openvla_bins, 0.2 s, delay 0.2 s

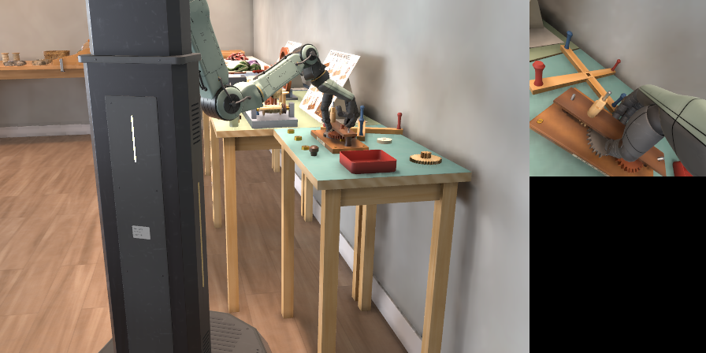R 248 -175 1790, 1 96 29, 99 -6 15, 40, tips 20 26 149, 31 85 150, 8 85 150, -14 48 79. Base. Camera 1216, -1 -96 -29

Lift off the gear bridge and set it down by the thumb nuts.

128 128 128 128 128 128 51 128 128 128 128 127 128 128 127 128 128 128 127 128 128 128
